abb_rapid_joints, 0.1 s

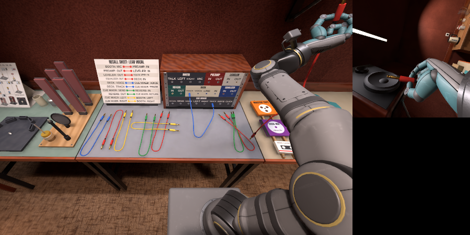R joints -40 -13 -50 109 45 -72 47, 437 -246 622, 72 -36 60, -44 -90 0, 2, tips 12 28 90, 16 47 91, 5 38 52. Torso joints 561. Base. Head 0 49. Camera 17 158 711, 66 0 -75, 0 -100 0
MoveAbsJ [-40.2,-13.2,-49.7,108.9,45.2,-71.6,47.2], vmax, fine, tool0;
g_MoveTo 1.5;
Set_thumb [11.6,28.0,90.3];
Set_index [16.4,46.6,90.6];
Set_middle [5.4,37.8,52.4];
Set_torso [561.1];
Set_base [0.0,0.0,0.0];
Set_head [-0.1,48.8];

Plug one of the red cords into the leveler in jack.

g_MoveTo 0.0;
Set_thumb [13.9,38.8,85.4];
Set_index [17.5,37.1,85.7];
Set_middle [5.4,37.8,52.3];
